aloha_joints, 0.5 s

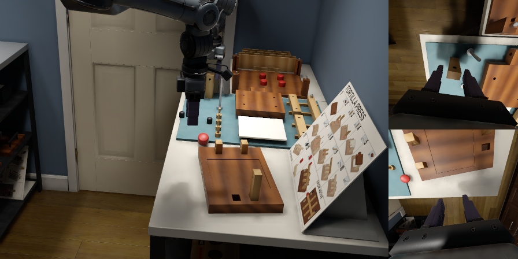R joints 100 62 -116 117 -73 -3 -57, 401 -330 199, 0 0 -100, 34 -94 0, 44. L joints 83 57 -116 125 -65 -20 67, 316 264 107, -1 0 -100, 100 5 -1, 48. Torso joints 687. Base. Camera 694 -1494 759, -21 87 -45, 96 26 5
[1.456, 0.992, -2.032, 2.188, -1.137, -0.355, 1.177, 0.51, 1.754, 1.090, -2.020, 2.047, -1.278, -0.054, -0.990, 0.47, 0.687, 0.000, 0.000, 0.000]

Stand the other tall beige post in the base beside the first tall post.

[1.435, 0.987, -2.036, 2.170, -1.116, -0.370, 1.159, 0.09, 1.754, 1.091, -2.020, 2.047, -1.278, -0.054, -0.991, 0.47, 0.687, 0.000, 0.000, 0.000]
